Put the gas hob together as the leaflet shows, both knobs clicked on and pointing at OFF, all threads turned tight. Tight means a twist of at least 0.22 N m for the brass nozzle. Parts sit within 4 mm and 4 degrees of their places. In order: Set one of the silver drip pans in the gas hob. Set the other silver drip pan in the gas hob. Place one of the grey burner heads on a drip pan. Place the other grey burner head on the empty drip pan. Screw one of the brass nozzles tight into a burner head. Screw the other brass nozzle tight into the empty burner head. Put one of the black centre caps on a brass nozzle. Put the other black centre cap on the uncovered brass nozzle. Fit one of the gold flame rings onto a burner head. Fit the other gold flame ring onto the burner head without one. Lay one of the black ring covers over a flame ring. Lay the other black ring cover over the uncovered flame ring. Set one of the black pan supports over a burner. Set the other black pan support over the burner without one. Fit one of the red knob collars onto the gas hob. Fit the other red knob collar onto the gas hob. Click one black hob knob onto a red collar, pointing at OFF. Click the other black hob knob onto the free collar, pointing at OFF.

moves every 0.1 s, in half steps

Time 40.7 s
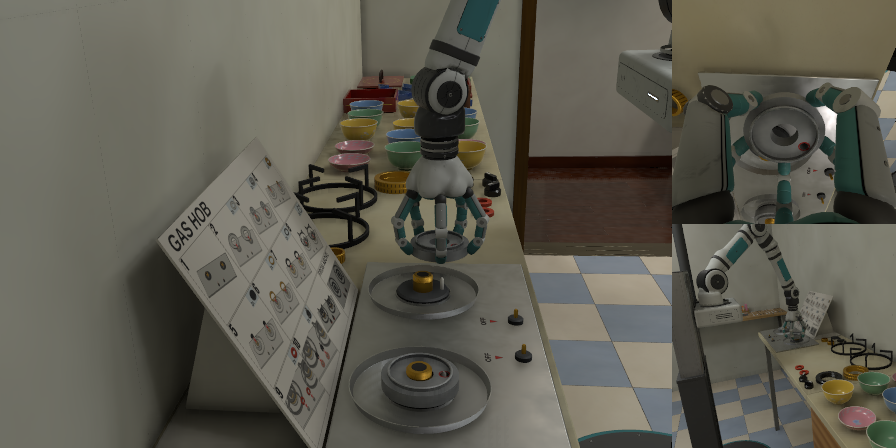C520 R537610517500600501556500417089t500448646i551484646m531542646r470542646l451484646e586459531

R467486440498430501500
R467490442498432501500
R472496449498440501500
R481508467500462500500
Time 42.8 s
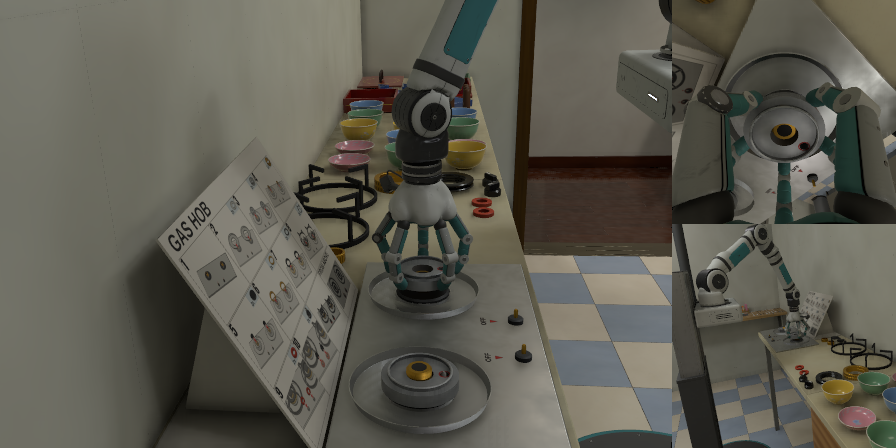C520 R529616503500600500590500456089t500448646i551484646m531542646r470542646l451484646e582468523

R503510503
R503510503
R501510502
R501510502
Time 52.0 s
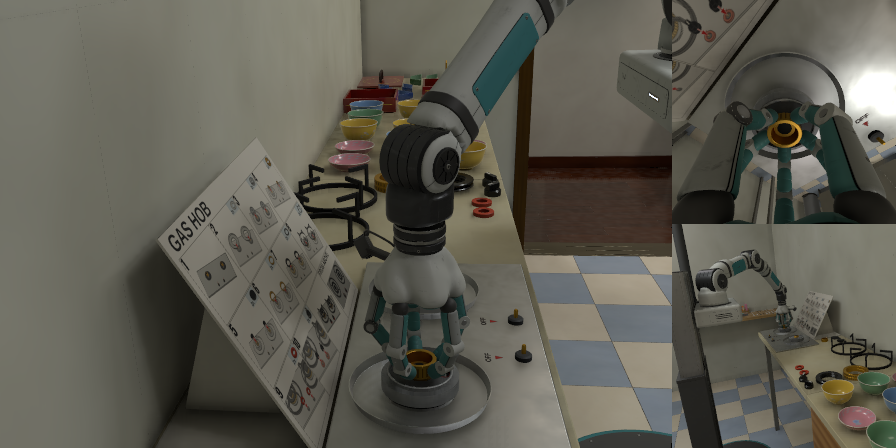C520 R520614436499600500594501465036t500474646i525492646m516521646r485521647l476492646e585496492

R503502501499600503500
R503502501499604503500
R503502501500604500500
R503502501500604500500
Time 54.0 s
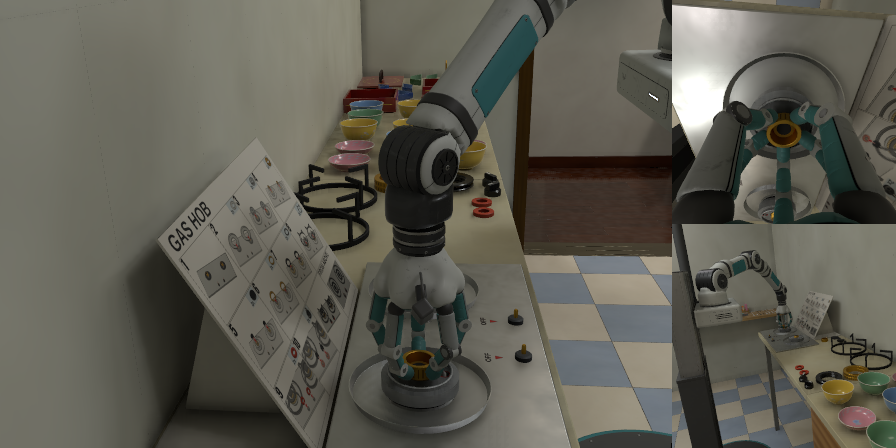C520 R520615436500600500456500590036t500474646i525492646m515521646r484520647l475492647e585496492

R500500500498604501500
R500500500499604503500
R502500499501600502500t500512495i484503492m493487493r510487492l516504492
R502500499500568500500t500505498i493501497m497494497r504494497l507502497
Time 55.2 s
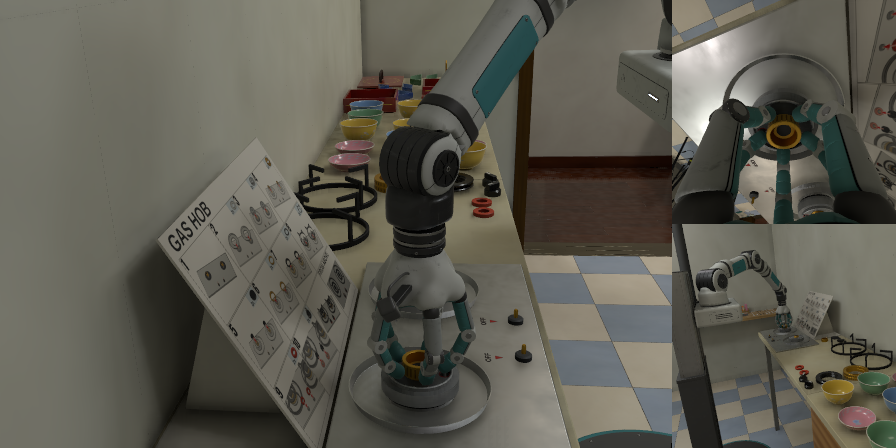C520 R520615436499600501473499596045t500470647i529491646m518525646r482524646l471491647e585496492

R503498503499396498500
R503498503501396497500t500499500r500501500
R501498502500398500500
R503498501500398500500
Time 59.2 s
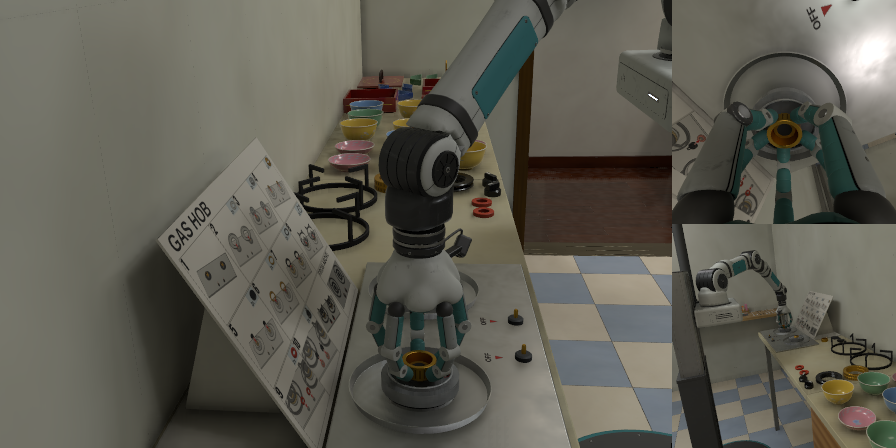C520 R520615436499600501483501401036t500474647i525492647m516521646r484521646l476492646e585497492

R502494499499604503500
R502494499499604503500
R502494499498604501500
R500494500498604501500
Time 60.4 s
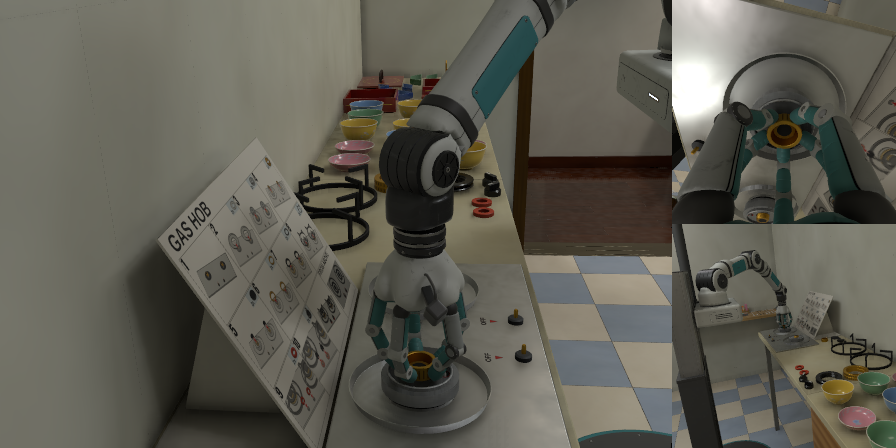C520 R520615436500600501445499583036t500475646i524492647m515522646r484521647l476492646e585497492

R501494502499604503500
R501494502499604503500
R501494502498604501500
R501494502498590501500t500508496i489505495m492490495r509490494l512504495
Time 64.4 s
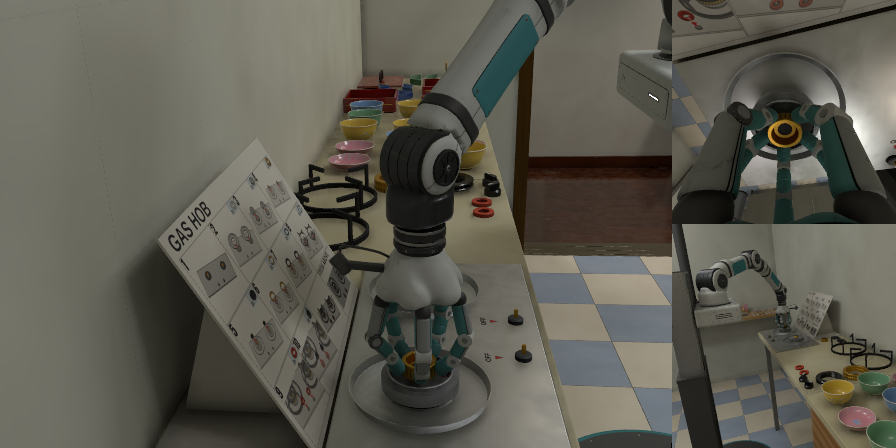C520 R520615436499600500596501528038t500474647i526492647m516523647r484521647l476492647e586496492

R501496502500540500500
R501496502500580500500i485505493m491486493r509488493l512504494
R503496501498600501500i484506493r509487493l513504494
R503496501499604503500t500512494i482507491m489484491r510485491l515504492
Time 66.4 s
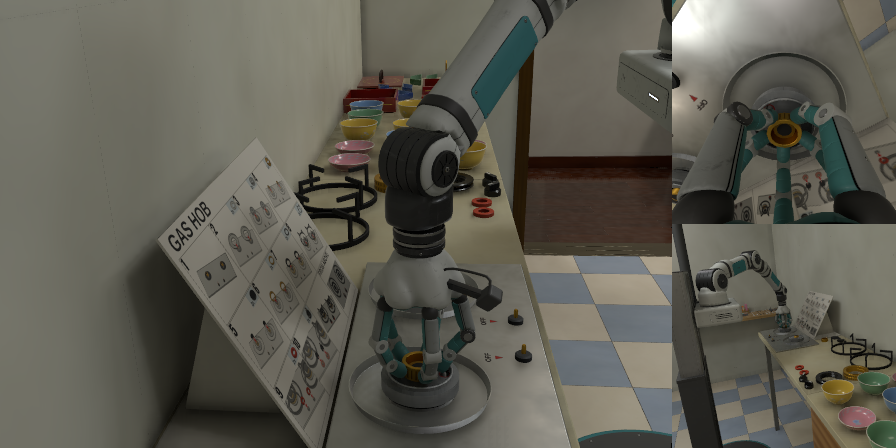C520 R520615436500600501404500527036t500474646i525492647m515522647r484520646l476492646e585497492

R500494500499604503500
R500494500499604503500
R500494500498604501500
R500494500498604501500
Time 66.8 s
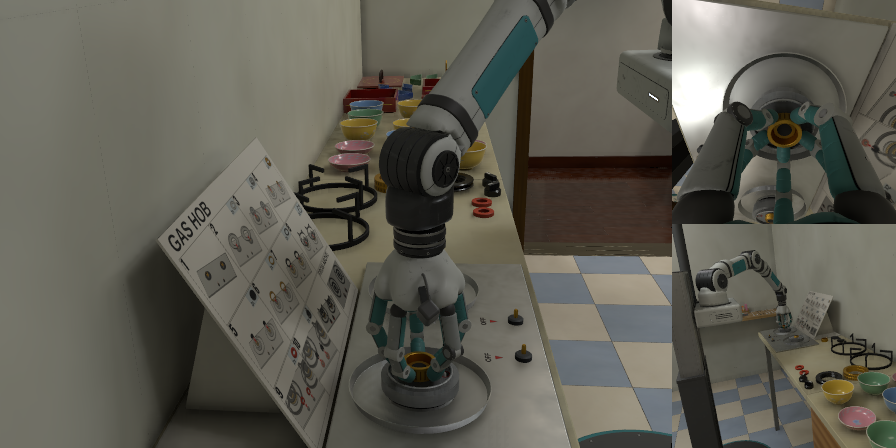C520 R520615436500600500452500588036t500475646i525492647m515522647r484521646l476492646e585496492

R500494500501604502500
R500494500501604502500
R501494502499604503500i483508491m491484491r512487492
R501494502499576503500t500506497i491504496m495492496r506493496l508503496
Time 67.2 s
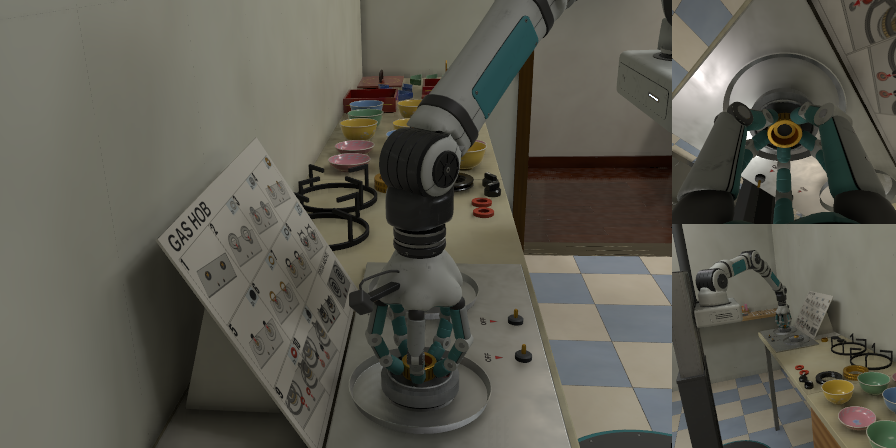C520 R520615436499600500529500596036t500475646i525492647m515522647r485521646l476492646e585496492

R501494502500532500500t500499500i499500500m499500500r500499500l500499500
Ri501500500m500501500r499500500l499500500
R501494502500496500500t500499500l499499500
R501496502500466500500i501500499m501500499r500500499
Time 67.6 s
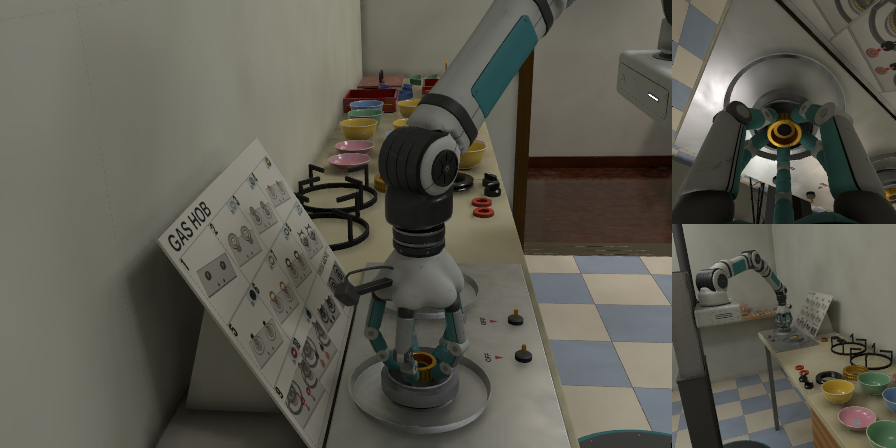C520 R520615436500600500541500591040t500473647i527492647m516524647r483523647l474492647e585496492

R503498501500426500500t500498499m501500499r500501499l499499499
R503498503500404500500t500496500i504498500m503502499r499503499l497499499
R503498503500398500500l497500499
R501498502500398500500m501502500l498500500
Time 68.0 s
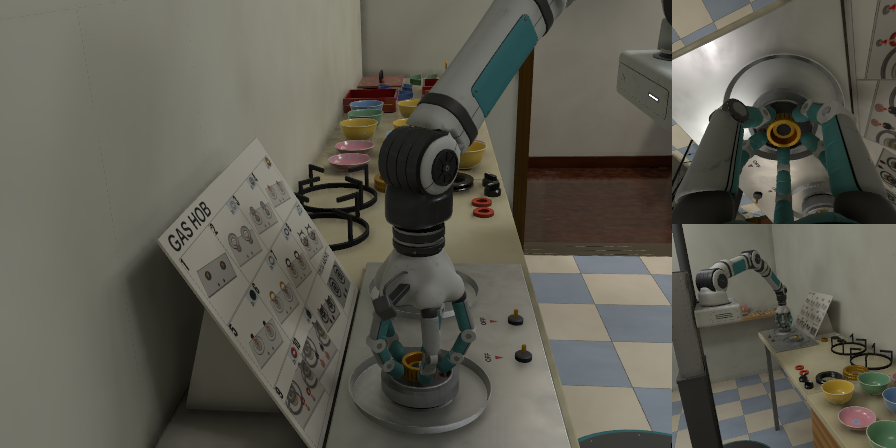C520 R520615436499600500477500597045t500470646i529491647m518525646r481525646l472490646e585496492

R503498501500398500500i501500500r500501500
R503498503502396499500t500499500l499500501
R503496503502396499500m500499500
R503496501500396500500
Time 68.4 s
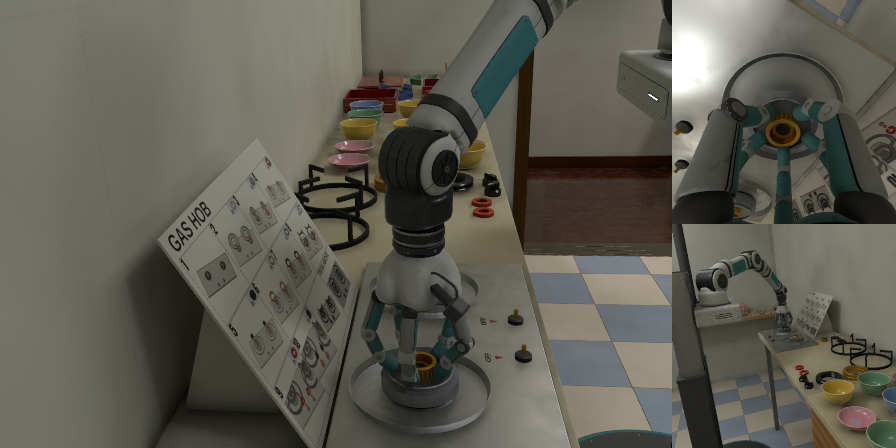C520 R520615436499600501414499552047t500469647i530490647m518526646r481526646l470490647e585497492

R503496501500398500500
R503498503502398499500
R503498503502396499500
R503498501499396498500
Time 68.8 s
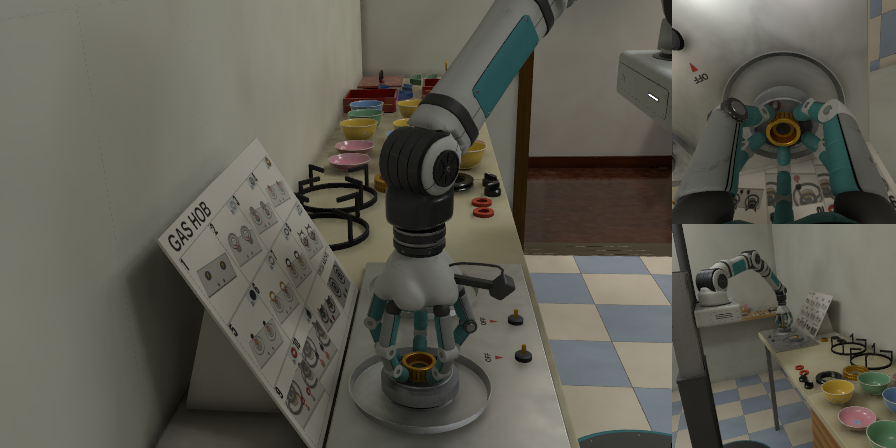C520 R520615436499600501403499475047t500469647i530490647m518525646r481526646l470490647e586496492

R503496501499398498500
R501498504500398500500
R503498501500396500500
R503496501502396499500
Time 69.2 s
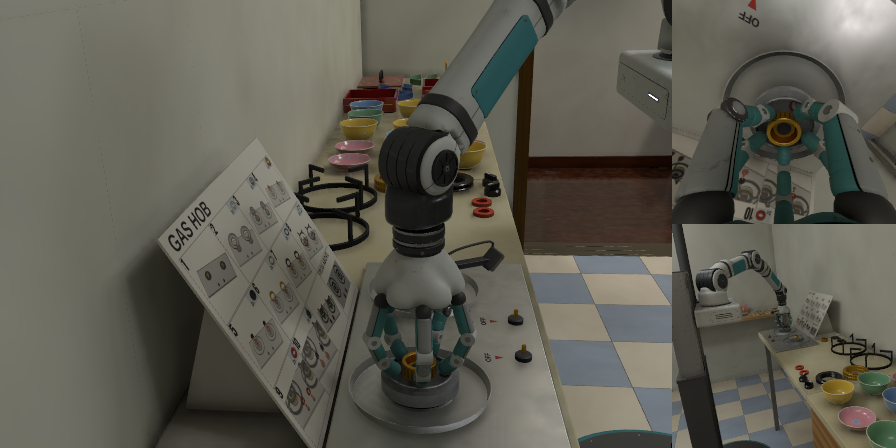C520 R520615436499600500450500414047t500469647i530490647m518525646r481526646l470490647e585496492

R503496501502398499500
R503498503500398500500
R503498503500396500500
R501496502500396500500
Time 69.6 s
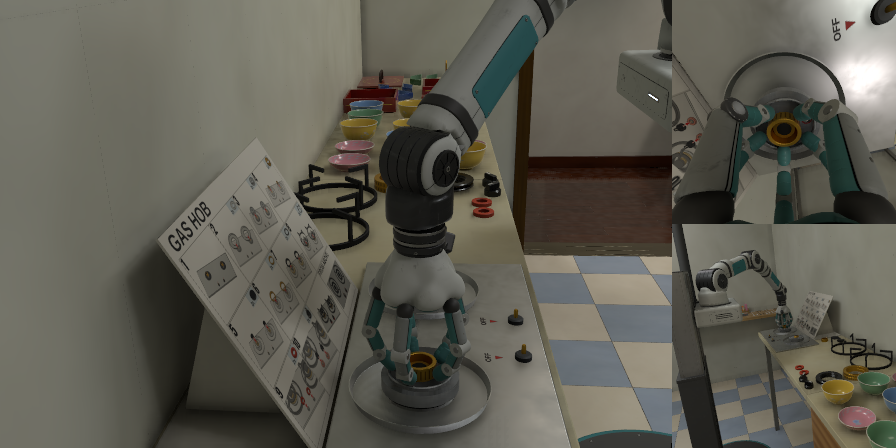C520 R520615436499600501526501403047t500469647i530490647m518525646r481526646l470490647e585496492

R503496501500398500500
R503498503500398500500
R503498501500396500500
R503498501500396500500
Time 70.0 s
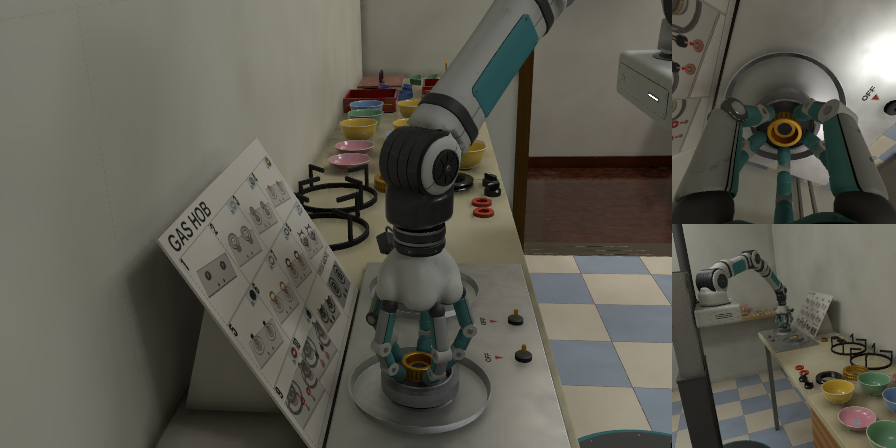C520 R520615436499600500587501451047t500469647i530490647m518525646r481526646l470490647e585496492

R503498501500398500500t500503500i497501500m499498500r501498500l503501500
R503496501500398500500t500506500i494502500m497495500r504495500l507502500
R501496504500412500500t500509500i491503500m495493500r505493500l505501500
R501496504500454500500t500505500i495501500m499499500r503496500l505502500
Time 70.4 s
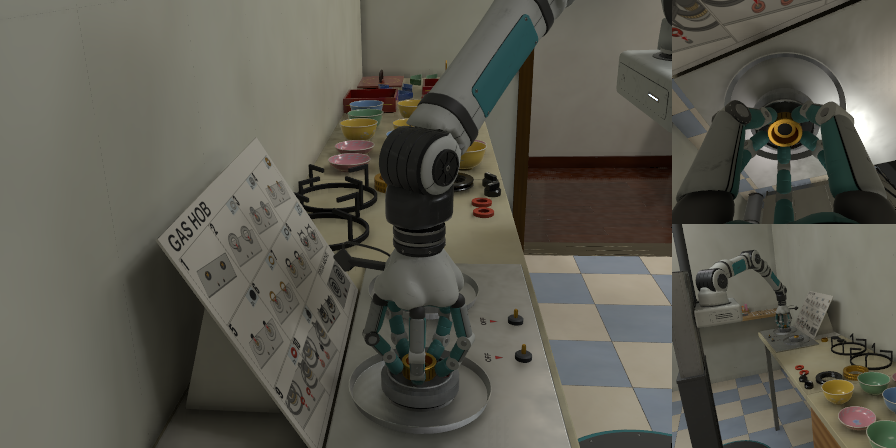C520 R520615436499600500597501523039t500473647i526492647m516523647r483522647l474492647e585496492

R503498501500488500500t500501499i497500499m499498499r501498499l503501499
Rt500506496i491502495m495492495r506492495l511504495
Rt500511494i484504491m491485492r510487491l516505491
R503498501501516502500t500513494i481505490m489484491r512485491l519506490
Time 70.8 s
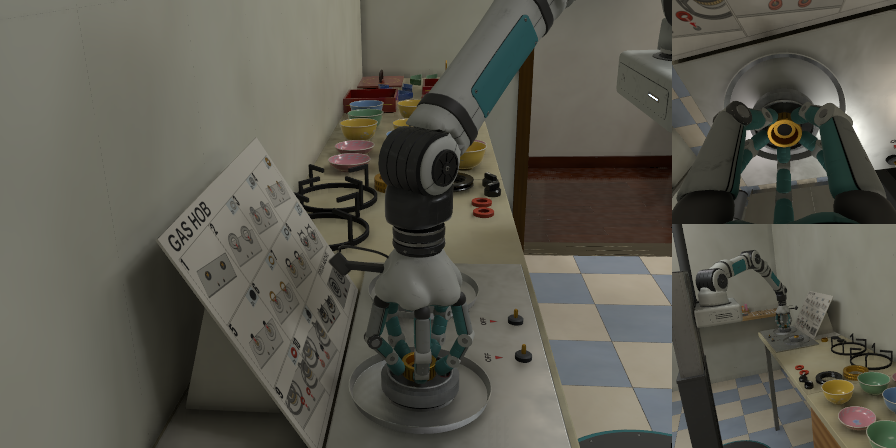C520 R520615436499600500596500528037t500474646i525492647m516522646r484521646l475492646e585496492

R503496501501556502500l518506491
R503496501498590501500r510485492
R501496502498602501500i483507491
R503496501498604501500m488486492r509485492
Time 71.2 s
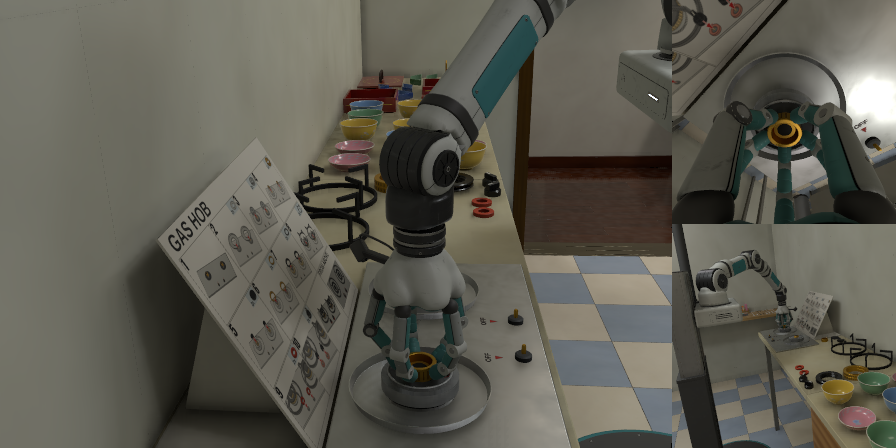C520 R520615436499600500595501470036t500475646i525492646m516521646r485522646l476493646e585496492

R503496501500604500500
R503496501500604500500
R503496501499604503500
R503496501499604503500
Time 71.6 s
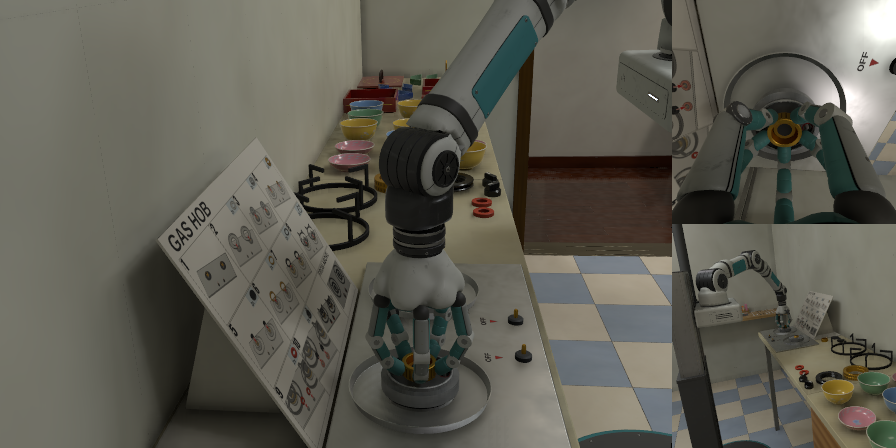C520 R520615436499600501545501411036t500474646i525492646m516521646r485521646l476492646e586496492

R502496499498604501500
R502496499498604501500
R502494499500604500500
R502494499500604500500
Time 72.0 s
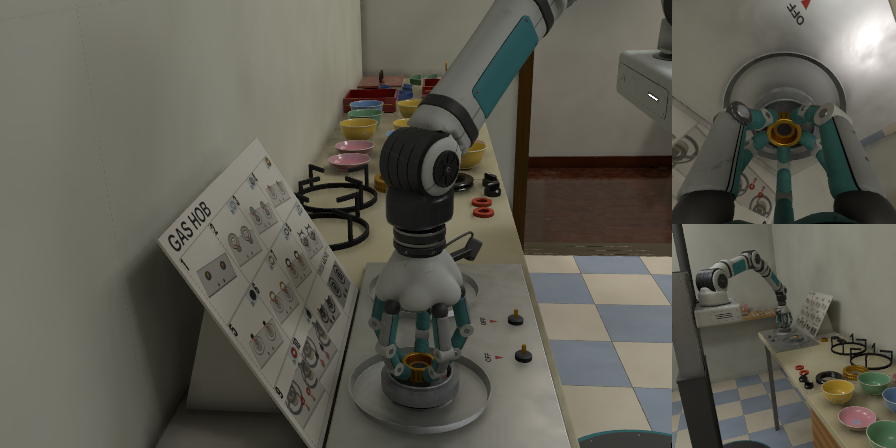C520 R520615436500600501468501405036t500474646i525492646m516521646r485521646l475492647e585497492

R500494500499604503500
R500494500499604503500
R500494500498604501500
R500494500498604501500t500513494m489487492l519505490
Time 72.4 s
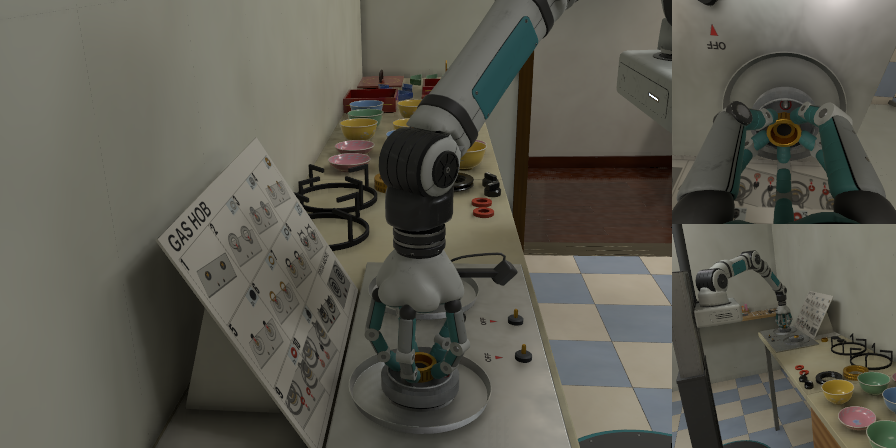C520 R520615436500600501410500457036t500474646i525492646m515521646r484521646l475492647e585497492

R500494500499604503500
R500494500499604503500
R500494500498604501500
R500494500498604501500
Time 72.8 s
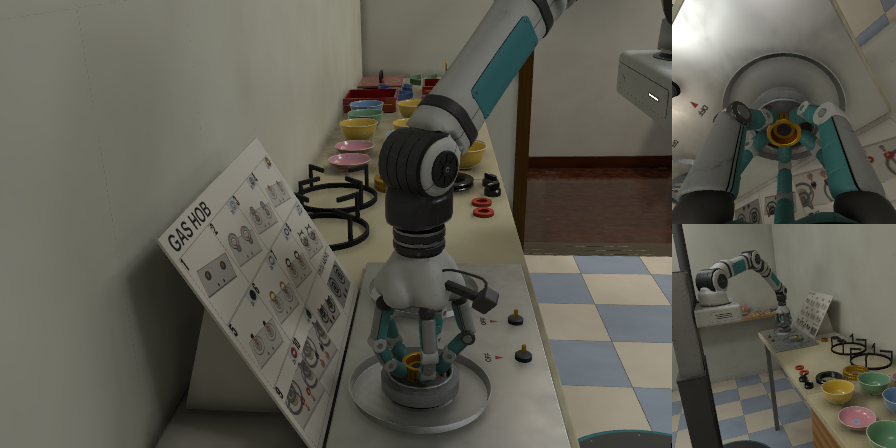C520 R520615436500600501406500534036t500474646i524490646m517520646r486522646l475493647e585497492

R500494500499606503500i485510491m486489492r507483491l520502490
R500494500499606503500i486514492m484491492r505481491l521498490
R501494502498598501500i489516493m481494492r503480491l522494491
R501494504500572500500i490518493m479496492r501478491l523491490
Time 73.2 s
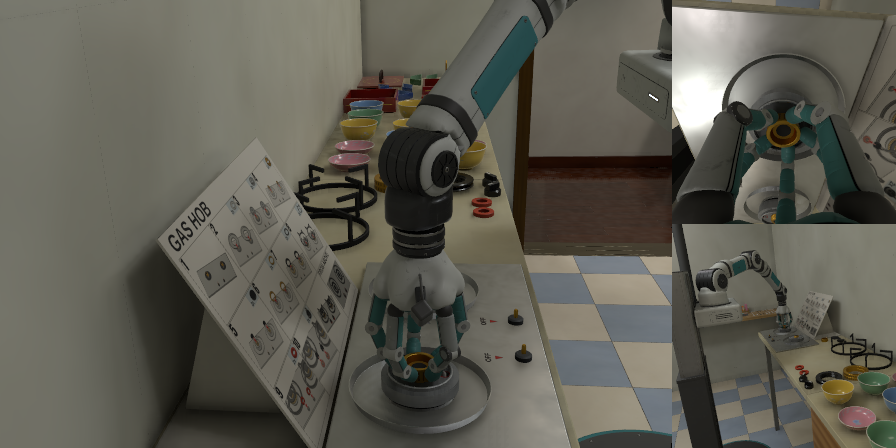C520 R520615436500600500455500589036t500474646i522489646m518517646r489524646l473499646e585496492

R503494501500548500500r499478491l524488490
R503496501500490500500
Ri489517492m481495493r498477491
hold
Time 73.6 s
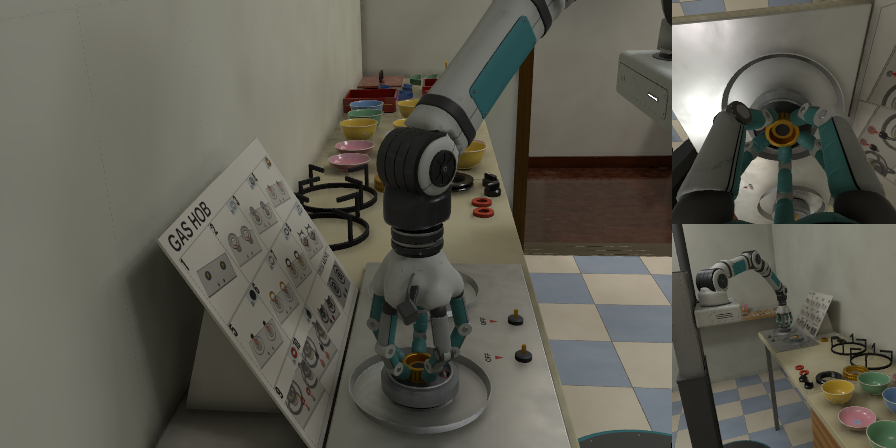C520 R519615436500600500459500591035t500474647i524494646m513520645r485522646l473495647e585497492

Ri488510492m487493493r502480491
Ri488500495m491492494r504482492
R503498501500500500500t500515493i487498495m496491495r504483492l524494489
Ri487497495m497491496r504484492
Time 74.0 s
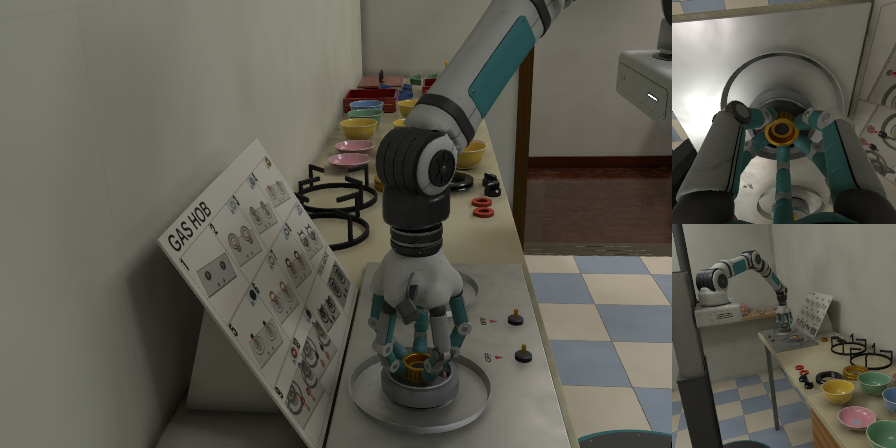C520 R519615437500600500459500591035t500472647i524500645m508522645r484520646l473493647e585497492

hold
Ri486496495m498491497r504485493l524495489
Rt500513494i490500496m499493497r504489495l520499491
R506498498500502500500t500505498i496499498m499498499r501495498l508499497
R507498497500504500500t500499500i500501500m499500500r499500500l500499500
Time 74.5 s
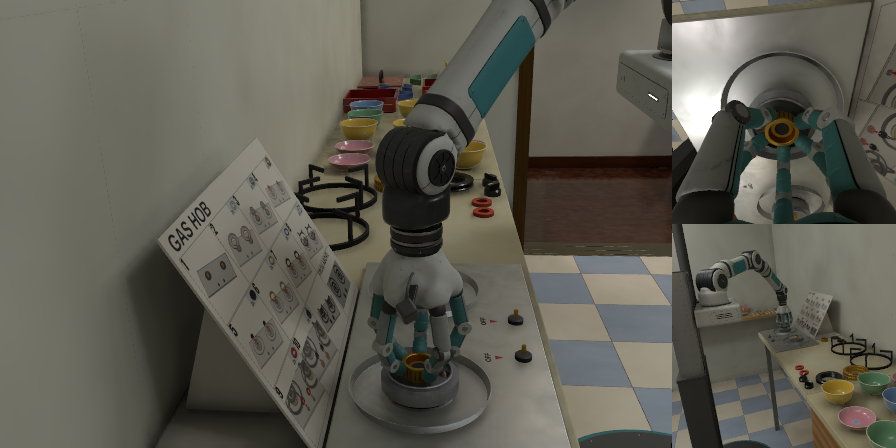C520 R519615437500600500460500592037t500472647i525500645m509523645r484521646l472494647e585497492

Ri500499500m500501500r499500500l500499500
Rt500499500i500499500l500498500
Rt500499500i501499500m501500499r499499499l500499500
R504496500m500499499
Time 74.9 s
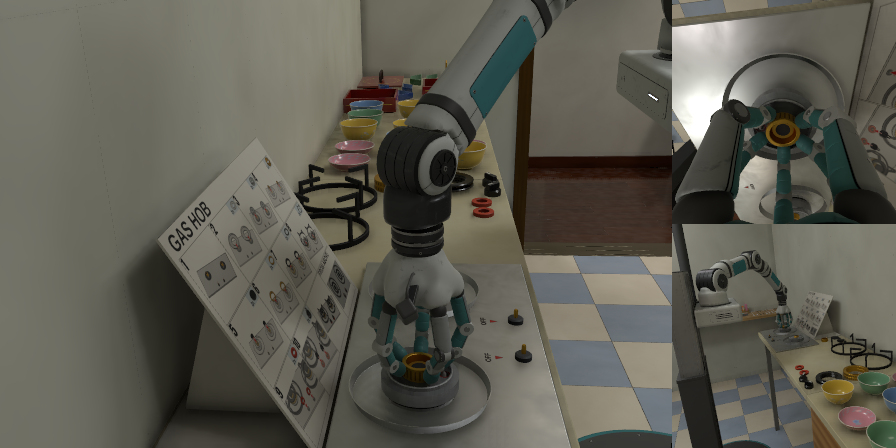C520 R520615436500600500461500592041t500470647i527499645m510525645r483523646l471493647e585497492

R505482502t500496500i504498500m502502499r497501499l496498500
R505464509498498501500t500493499i508493500m508505500r495506499l494497499
R503450531498480501500t500490500i510491501m513508501r493511500l491496499
R502446557500456500500t500492500i510491501r495509501l492496500
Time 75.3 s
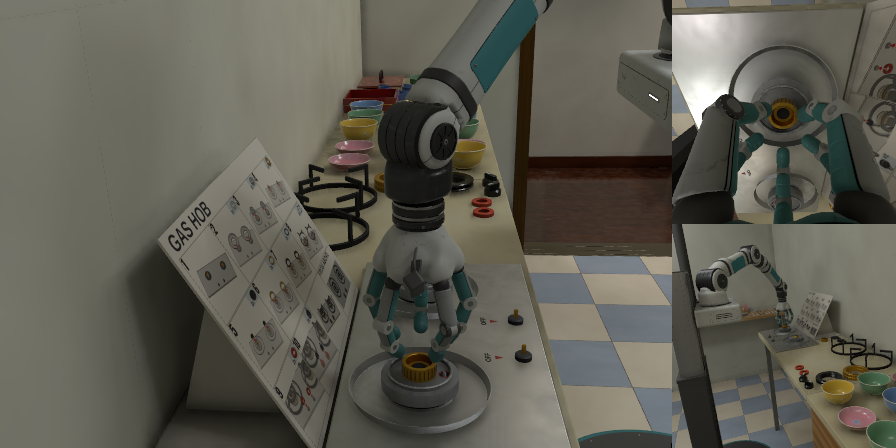C520 R520607440500600500451500587058t500462647i534492646m519530646r477529646l465489646e586490494

R500456579500440500500
R499470594502432499500i503497500m503502501
R500482603502430499500
R500490603500430500500i500499500
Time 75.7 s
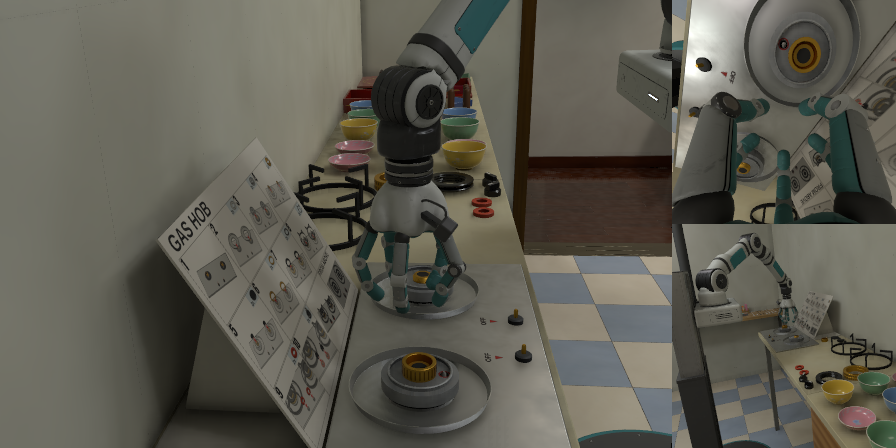C520 R520601461500600500414500551066t500459647i539488646m524533647r476532646l461487647e586476504

R500496603499428498500
R500498603502428499500
R498498603502430499500
R497496604500430500500
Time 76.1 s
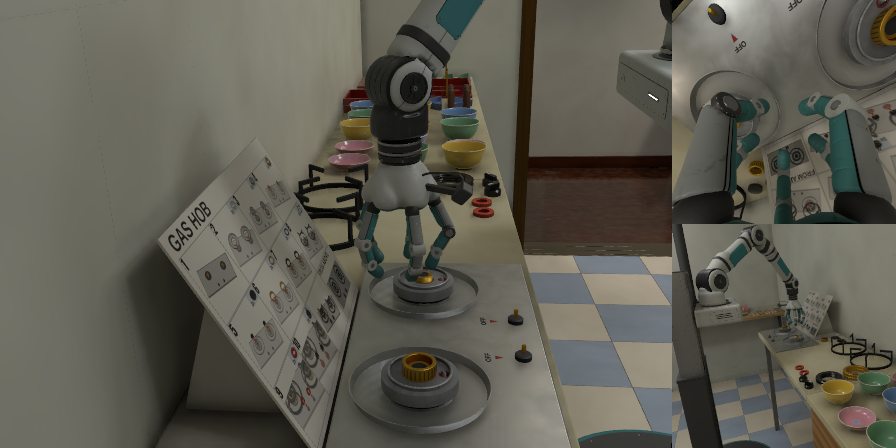C520 R519601484500600500400500499066t500459647i539488646m524533647r476532646l461487647e585468515

R494496603500428500500
R492498603500428500500
R488498603502428499500
R483498601502428499500
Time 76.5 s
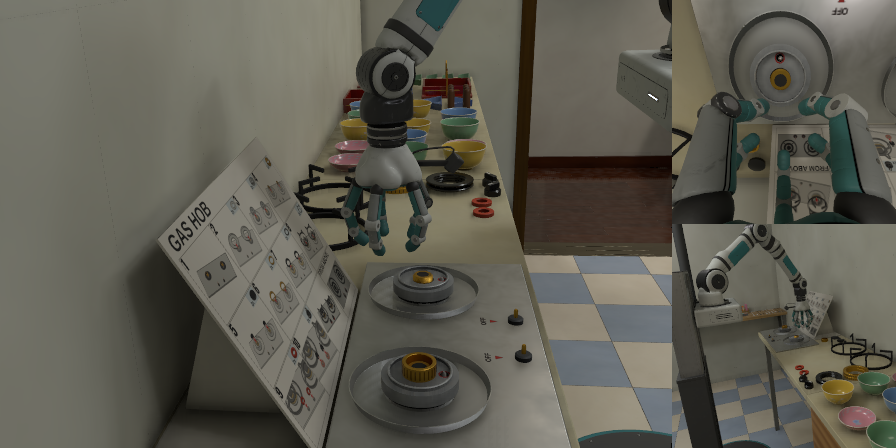C520 R516601506501600500415500447066t500459647i539488646m524533647r476532646l461487647e583465526

R475498597500430500500
R465498594500430500500
R449498579501432502500
R435500561501434502500
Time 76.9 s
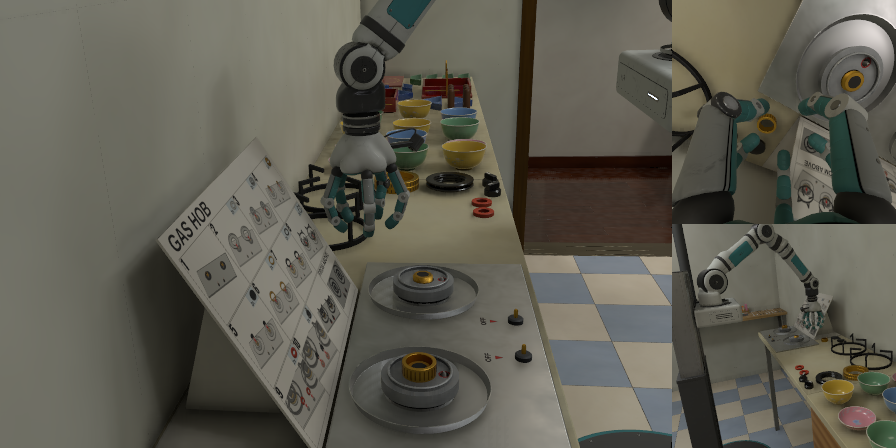C520 R506601525501600500453500412066t500459647i539488646m524533647r476532646l461487647e579467536

R432504547500438500500
R438510539500446500500
R459524522501466502500
R483538506501484502500
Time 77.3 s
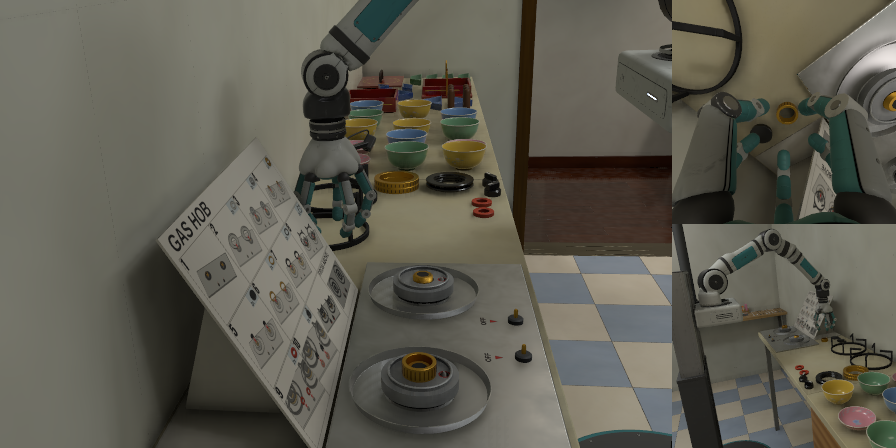C520 R494606532501600500485500401066t500459647i538488646m524533647r476532646l461487647e573477540

R497544497
R500544494
R501530497
R502512499
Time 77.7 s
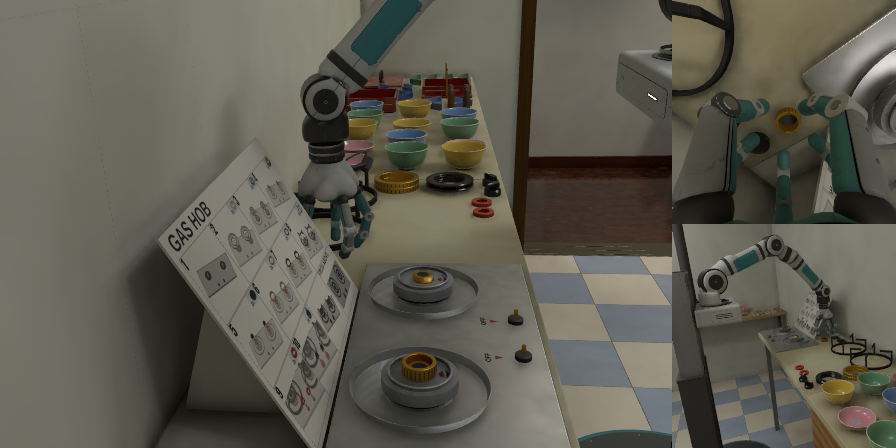C520 R493614531501600500486500401066t500459647i538488646m524533647r476532646l461487647e569483539

R503502501
hold
hold
R500516500500498500500
R499534496501496502500
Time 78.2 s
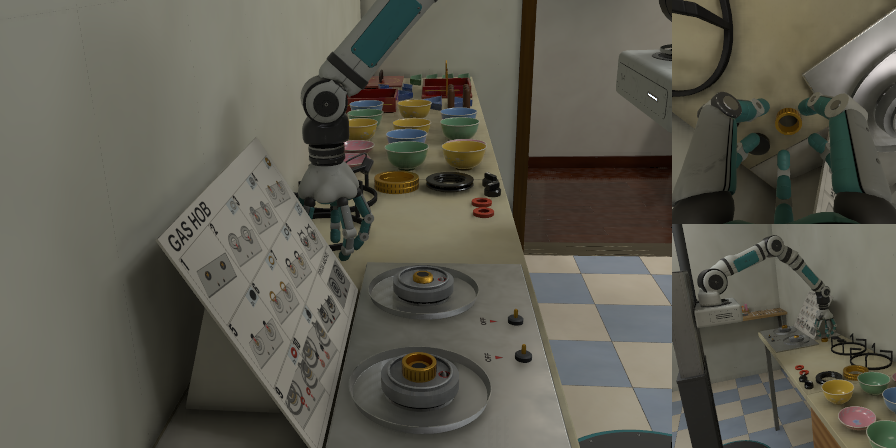C520 R493616531501600500487500401066t500459647i538488646m524533647r476532646l461487647e569485539

R500542496
R500538496t500502500i499500501m499498500r501499501l503501500
R503526497t500506500i496501501m497495500r503497501l506502500
R502510499t500509500i492502500m495493500r505494500l509503500
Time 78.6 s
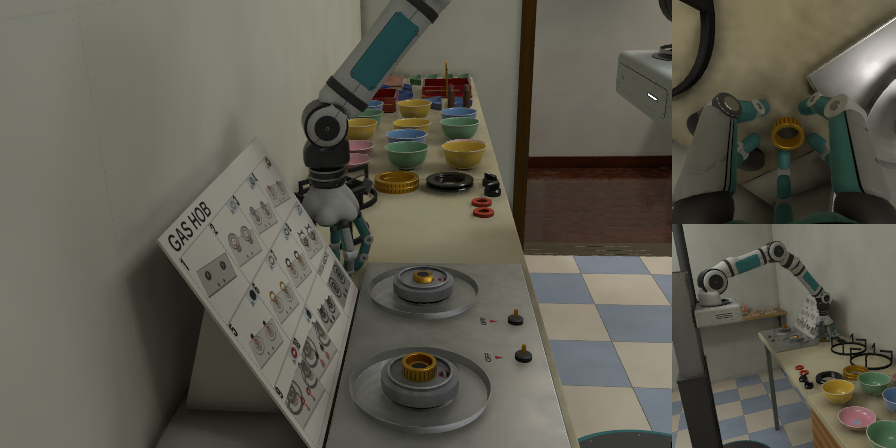C520 R493624529500600500488500401062t500461647i538488647m523532647r477532647l463488647e567491538

Rt500511500i490503500m494491500r506492500l510503500
Rt500511500i489504500m493491500r507490500l511503500
Rt500511500i488504500m497495500r507490500l512504500
R503498501t500506499i494502499m501502499r500500499l506502499
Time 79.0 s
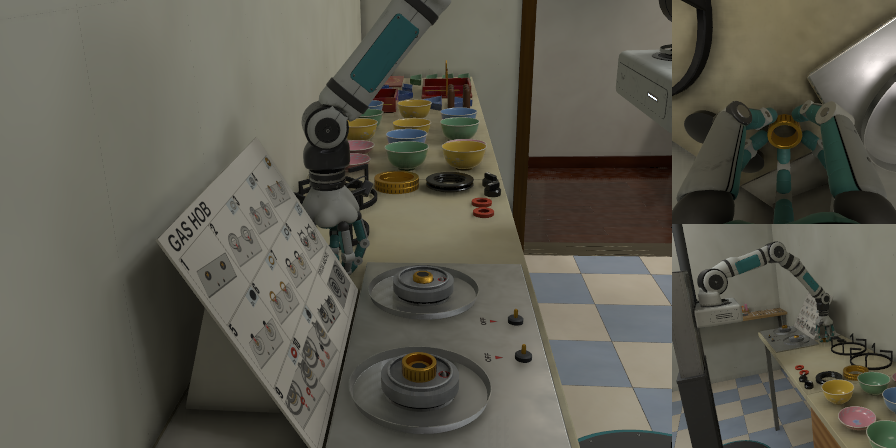C520 R493624529500600500488500401040t500474647i526492647m517523647r483523648l474491648e567491538

Rt500501499i497501499l501501499
Rt500505497i492502496m493491496r507491495l508503496
Rt500510496i485504493m489485494r512483492l515504493
Rt500513494i480506490m486482492r514481491l521505490
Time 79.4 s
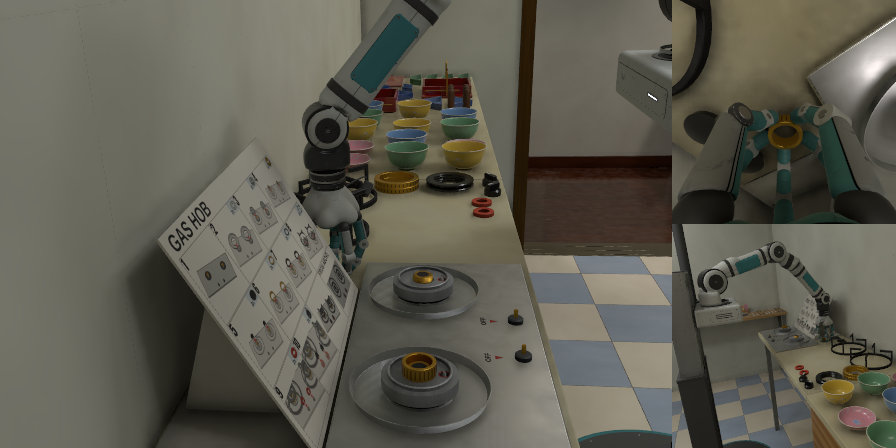C520 R493625529500600500488500401038t500476646i524492647m517522646r483522647l476492647e567491538

Rt500509496i486505493m491489495r510488494l515504493
hold
R501494504
R504480505
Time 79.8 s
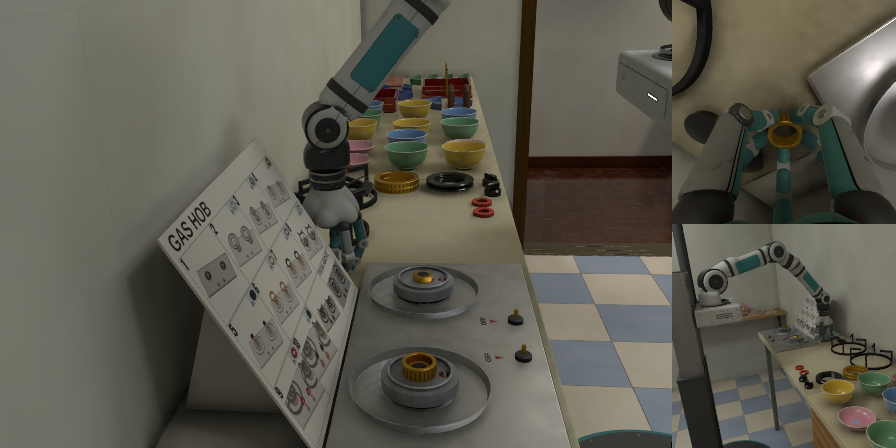C520 R493624529500600500488500401037t500476646i524492647m517522647r483522647l476492647e567491538

R507460508498496501500
R515438511498476501500
R527428515500458500500t500510495i485505493m490488493r510488493l515504493
R542446514500454500500t500511495i484505492m489487492r511486492l517505492
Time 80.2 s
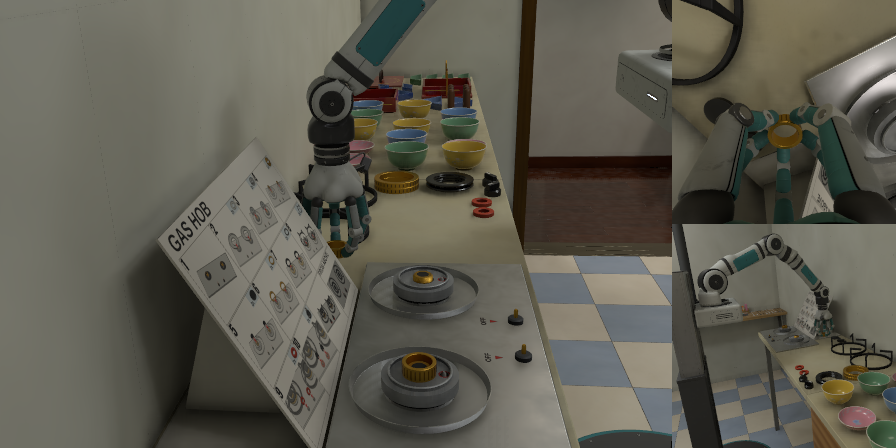C520 R496613531499600500505500400037t500476646i524492647m517522647r483522647l476492647e571480540

R556472507500456500500t500512494i482505491m488485491r512484491l519505491
R566488482502452499500t500513494i481506490m487485491r513484490l519505490
R575494455502444499500
R575498433500438500500
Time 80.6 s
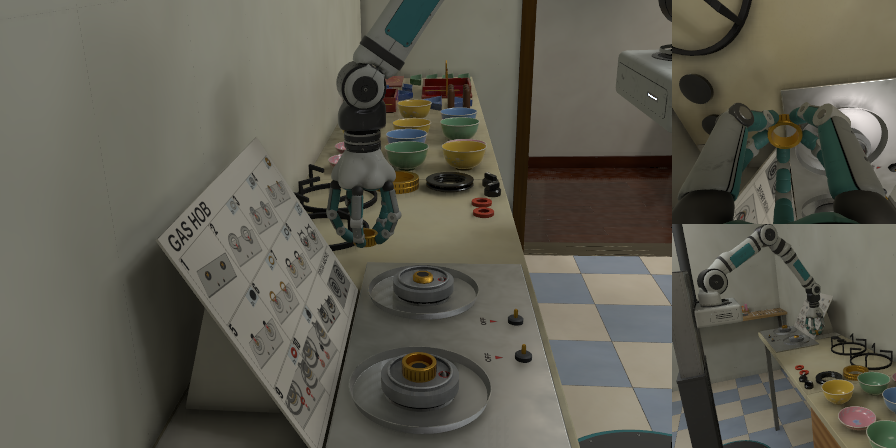C520 R510609527499600500542501409037t500476646i524492647m517522647r483521647l477492647e577470537

R571498422500436500500
R568500419499436498500
R563502423499440498500
R548508441500452500500
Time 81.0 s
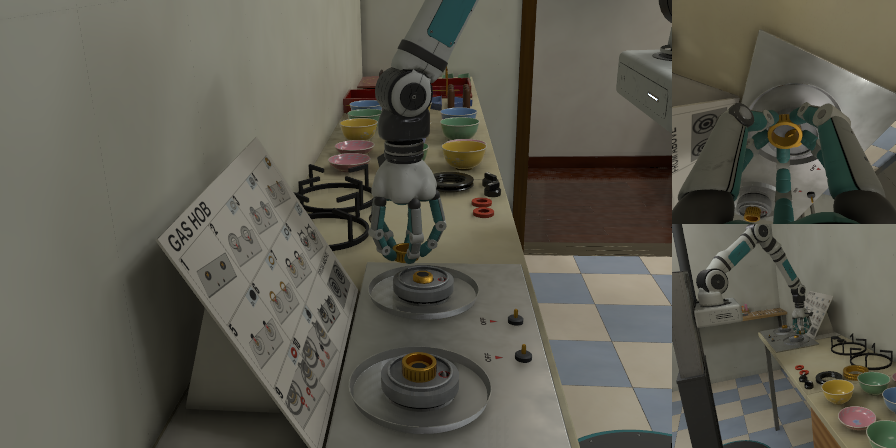C520 R525610509499600500580501440037t500476646i524492647m517522647r483521647l477492647e583465527

R532510460500468500500i481505490m487484490l519505490
R518510480500484500500
R507506495
R503500501
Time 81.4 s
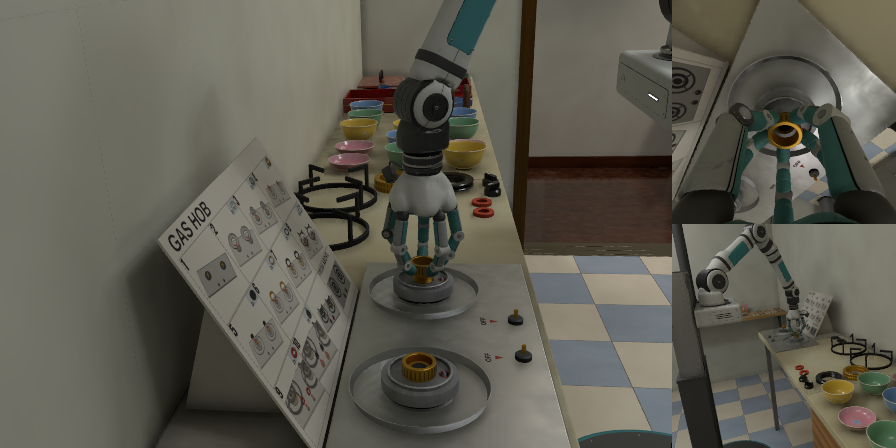C520 R529612504499600501588501453036t500476646i524492647m517522646r483521647l477491647e584465523

hold
hold
hold
R503500501t500512494i481504490l519504490
R503502501
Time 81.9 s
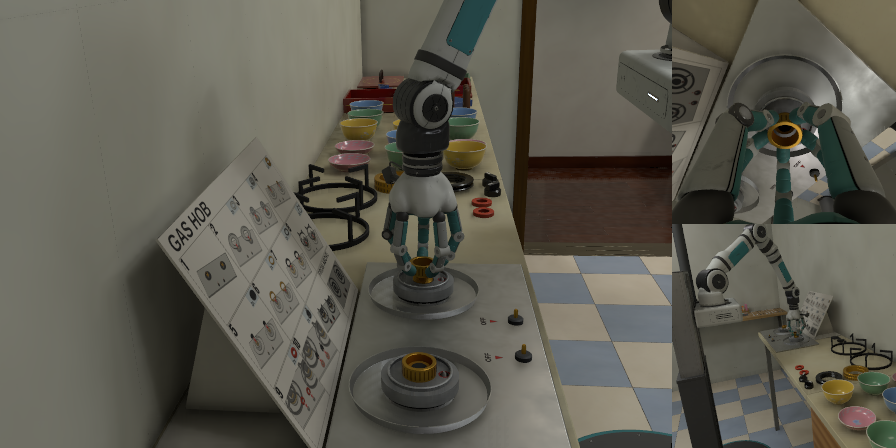C520 R529613503499600501588501453036t500476646i524491647m517522646r483521647l477491647e584465523

R503506501
R503508501
R503506501
R501502502
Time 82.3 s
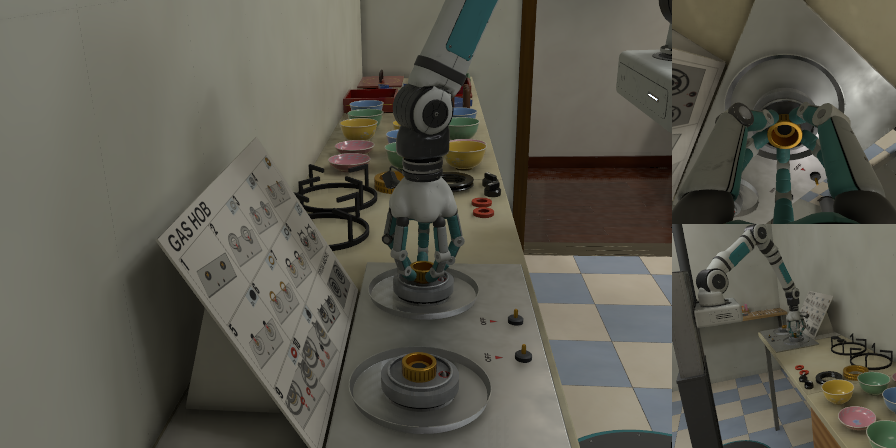C520 R529615503499600501588501453036t500476646i524491647m517521646r483521647l477491647e583467523

R501500502
hold
hold
R503500501500510500500t500513494i482505491l519503491
R503500501500526500500
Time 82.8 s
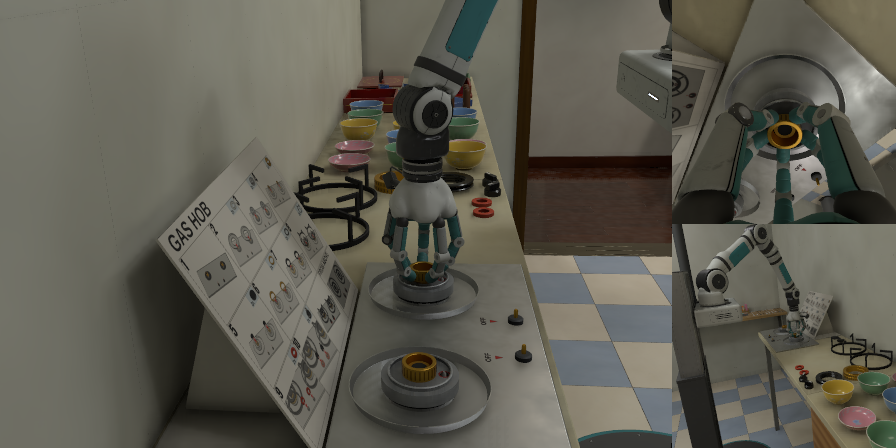C520 R529615503499600501586501450036t500476646i524491647m517521646r483521646l477491647e582467523

R503500501498558501500
R503500501498588501500
R502500499500600500500
R502500499500602500500
